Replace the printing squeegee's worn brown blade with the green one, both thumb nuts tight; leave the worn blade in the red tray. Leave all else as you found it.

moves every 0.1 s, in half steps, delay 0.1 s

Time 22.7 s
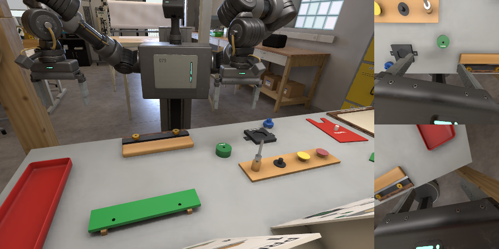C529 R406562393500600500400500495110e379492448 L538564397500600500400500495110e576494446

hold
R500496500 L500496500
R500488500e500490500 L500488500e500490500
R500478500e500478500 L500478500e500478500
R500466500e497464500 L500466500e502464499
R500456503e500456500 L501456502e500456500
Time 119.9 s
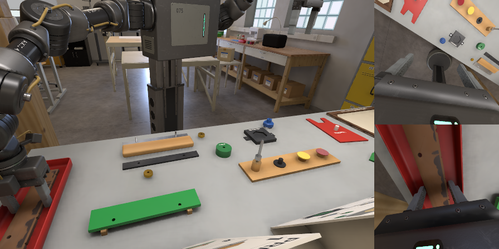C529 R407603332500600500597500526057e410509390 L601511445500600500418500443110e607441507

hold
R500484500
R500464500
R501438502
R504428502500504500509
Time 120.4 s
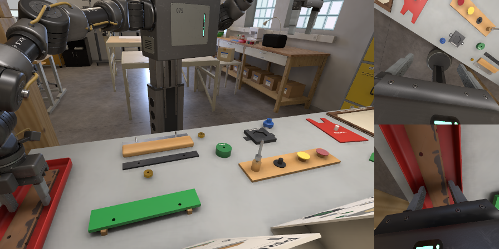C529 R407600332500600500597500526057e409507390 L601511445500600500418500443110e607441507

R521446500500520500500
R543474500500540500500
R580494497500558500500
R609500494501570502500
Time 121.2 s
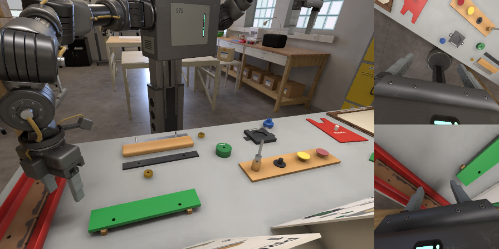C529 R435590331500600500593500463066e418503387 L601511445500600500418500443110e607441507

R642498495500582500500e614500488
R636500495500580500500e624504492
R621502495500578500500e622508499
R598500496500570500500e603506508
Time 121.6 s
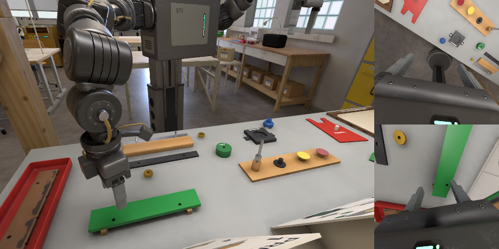C529 R463590330500600500561500421066e441503384 L601511445500600500418500443110e607441507

R560498498500550500500e570506507
R528498499499528498500e532508504
R507500499e508506501
R500500500500504500500e504502502
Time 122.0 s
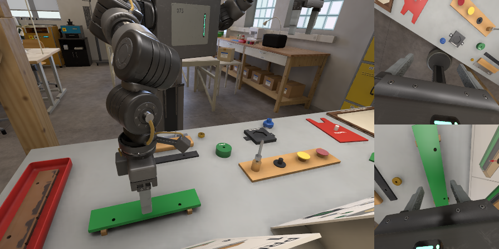C529 R477590329500600500529500404066e456504385 L601511445500600500418500443110e607441507

R500500500
hold
hold
hold
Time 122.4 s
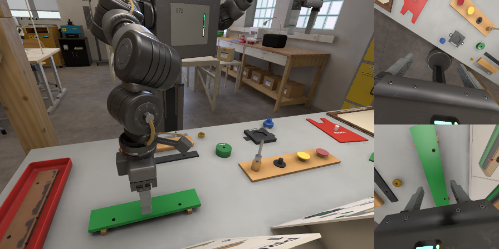C529 R477590329500600500527500404066e457504385 L601511445500600500418500443110e607441507

hold
hold
hold
R501504502
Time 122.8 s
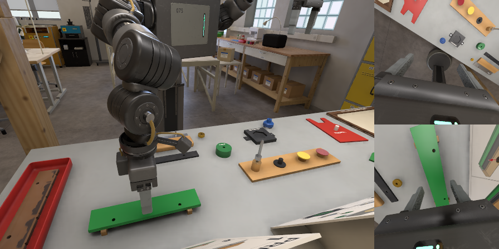C529 R477590329500600500527500404066e457504385 L600511445500600500418500443110e607441507

R501508502
R500522503
R500534503
R500544503
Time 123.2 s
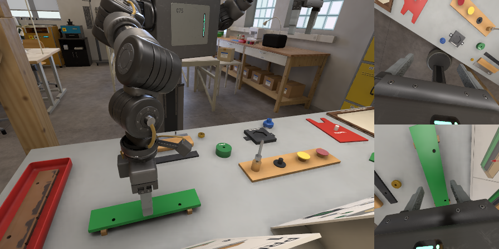C529 R477593330500600500527500404066e457506385 L601511445500600500418500443110e607441507

R501542502
R501530502
R502516499
R500506500
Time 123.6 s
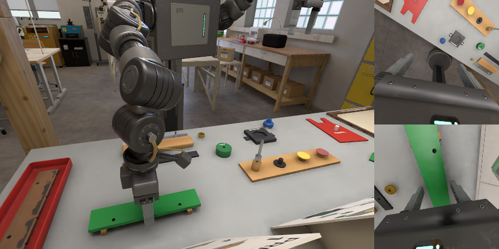C529 R477600330500600500527500404066e459511386 L601511445500600500418500443110e607441507

R500502500
hold
R500500500500498500460
R500500500500498500460
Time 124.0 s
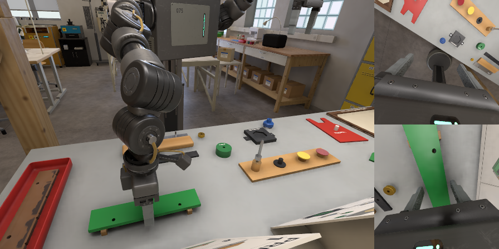C529 R477600330500600500527500404066e460512387 L601511445500600500418500443110e607441507

R500500500500500500460
R500498500500500500460
R500498500500500500490
R500498500500500500490
R500498500499500498490
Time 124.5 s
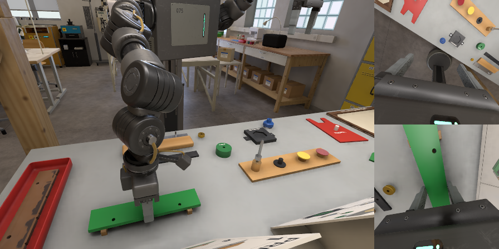C529 R477600330500600500528500404049e460512387 L601511445500600500418500443110e607441507

hold
R498498501500500500500
hold
R501500502
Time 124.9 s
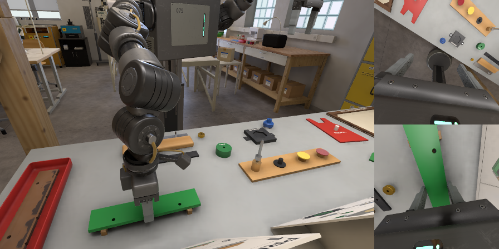C529 R477600330500600500528500404049e459512386 L601511445500600500418500443110e607441507

hold
hold
hold
hold
R500484500
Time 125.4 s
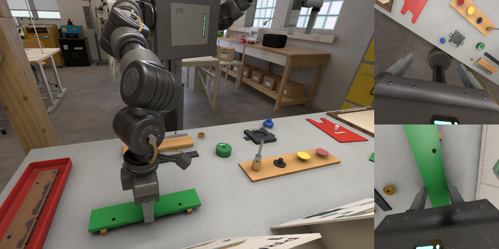C529 R477600330500600500528500404049e460512387 L601511445500600500418500443110e607441507

R500466500
R500444503
R501438513
R502452536
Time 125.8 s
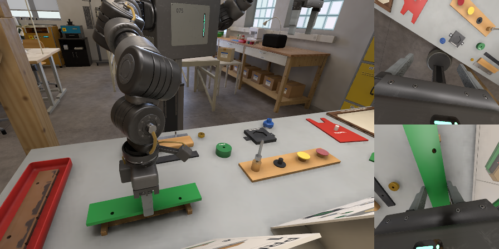C529 R477593330500600500528500404049e457508385 L601511445500600500418500443110e607441507

R503476564e404460491
R502492594e393468496
R504496614e403472502
R502498629e413480504
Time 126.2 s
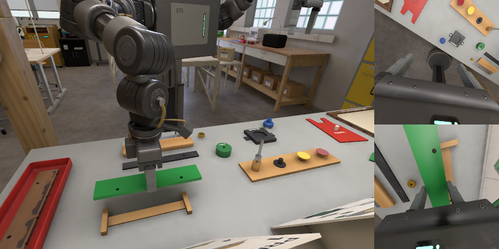C529 R478589343500600499528499404049e440500384 L601511445500600500418500443110e607441507

R498500640e430478508
R496498644e444482509
R490502647e454494508
R486500645503498500500e467498508
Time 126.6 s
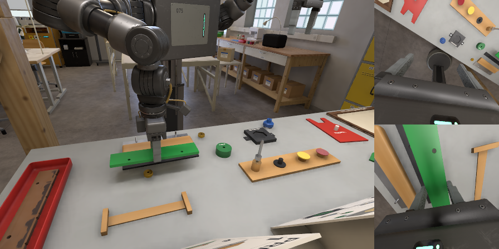C529 R477589370500600499528499404049e425496385 L601511445500600500418500443110e607441507

R481502642e476504506
R477502643e487506503
R475500642e503506500
R473502633e517494495
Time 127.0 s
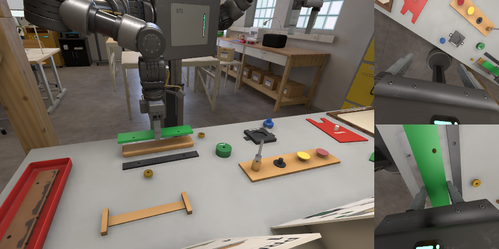C529 R474589398500600499528499404049e419496386 L601511445500600500418500443110e607441507

R471500619e529490493
R477500586e532492494
R485500556
R493502528
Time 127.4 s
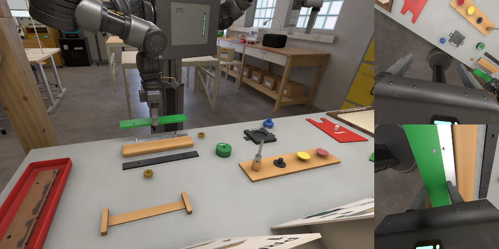C529 R469588418500600499528499404049e424495386 L601511445500600500418500443110e607441507

hold
hold
hold
hold
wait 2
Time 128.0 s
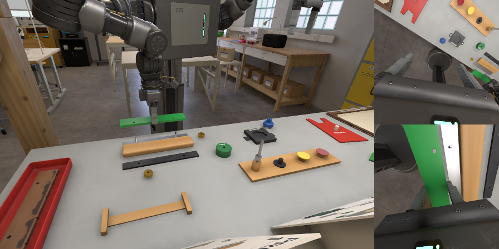C529 R468589420500600500528500404049e425495385 L601511445500600500418500443110e607441507

R502502496
R504508489
R509518476
R509526465
R511528461
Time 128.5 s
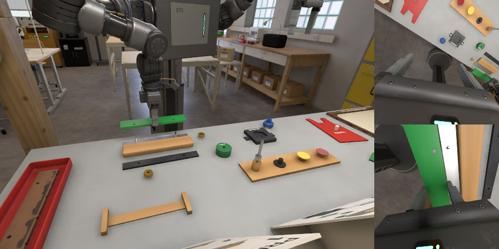C529 R469591418500600500528500404049e425497385 L601511445500600500418500443110e607441507

R511524464
R507516478
R504508489
R502506499
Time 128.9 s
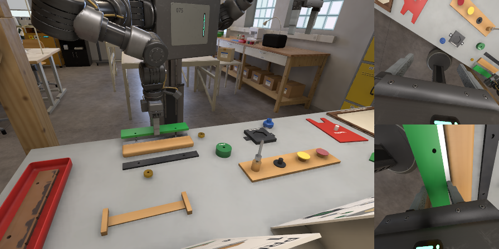C529 R471596411500600500528500404049e423500386 L601511445500600500418500443110e607441507

R501508502
R500508503
R500506500
hold
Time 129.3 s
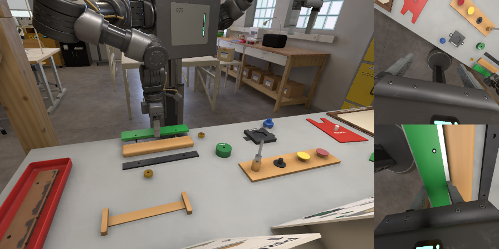C529 R471597411500600500529500404049e423501386 L601511445500600500418500443110e607441507

hold
hold
R500504500
R500510500
R498518501
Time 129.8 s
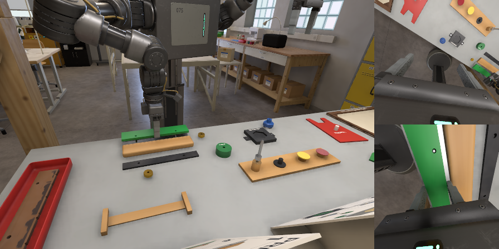C529 R471598411500600500528500404049e423502386 L601511445500600500418500443110e607441507

R498524501
R498520501
R501512502500500500515
R501504502500500500504
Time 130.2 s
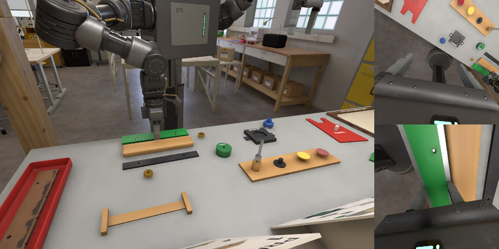C529 R471602411500600500528500404049e424505386 L601511445500600500418500443110e607441507

hold
hold
hold
hold
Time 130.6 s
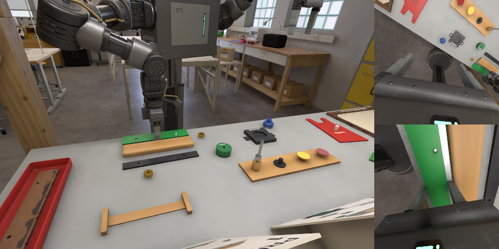C529 R471603411500600500528500404053e424505386 L601511445500600500418500443110e607441507

hold
hold
R500494500
R500484500
R500470500
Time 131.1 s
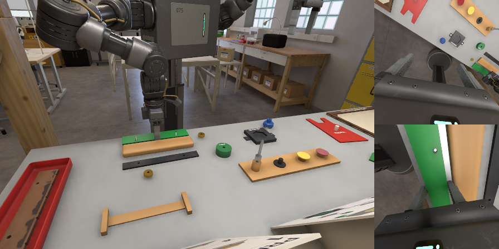C529 R471602411500600500529500404053e424505386 L601511445500600500418500443110e607441507

R500460500500500500489
R502460493
R507468481e498470501
R515482450e500476500
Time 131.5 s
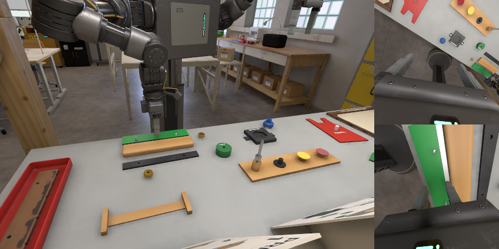C529 R471595410500600500529500404042e423500386 L601511445500600500418500443110e607441507

R525494419e500484500
R534498390e504492499
R536500380e519494497
R531498390e523492496
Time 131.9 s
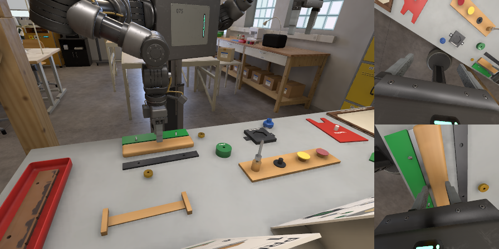C529 R476594394500600501529501404042e423497386 L601511445500600500418500443110e607441507

R522500416
R512500453
R506500479
R500500494
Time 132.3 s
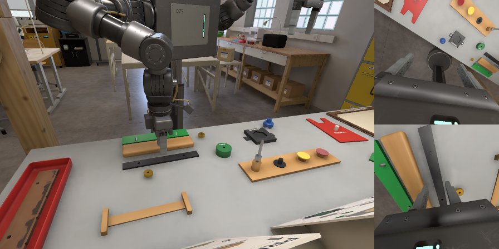C529 R481593379500600501529501404042e427496385 L601511445500600500418500443110e607441507

hold
hold
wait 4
R498504501
R498510501
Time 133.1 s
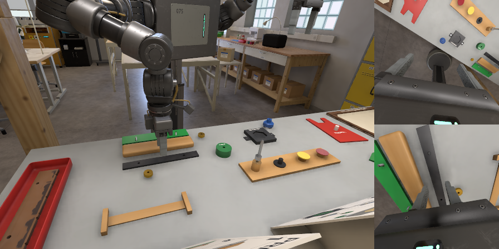C529 R481593379500600500529500404042e427496385 L601511445500600500418500443110e607441507

R498522501
R500534500
R500542500
R500542500
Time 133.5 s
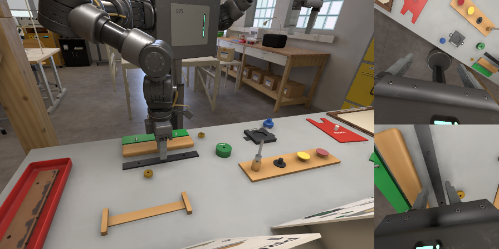C529 R480598379500600500528500404042e428498385 L601511445500600500418500443110e607441507

R500532500499498498500
R500518500
R500506500
hold
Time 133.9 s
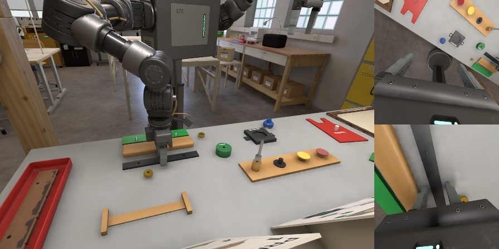C529 R480604379500600500529500404042e429503385 L601511445500600500418500443110e607441507

hold
R500500500500500500460
R500500500500500500460
R500500500500500500460
R498500501500500500465
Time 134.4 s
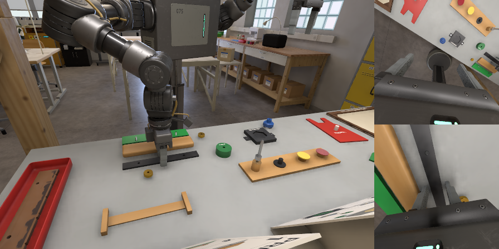C529 R480604379500600500529500404035e429503385 L601511445500600500418500443110e607441507

hold
hold
R500500500
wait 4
R500484500
R501464502
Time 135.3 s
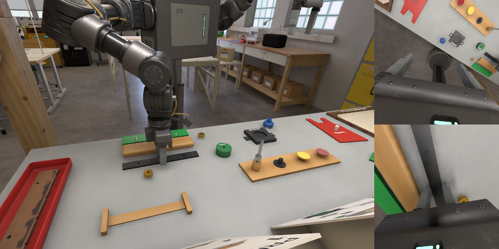C529 R480604379500600500529500404027e429503385 L601511445500600500418500443110e607441507

R501432502
R498416507e487446503
R493432525
R487464549
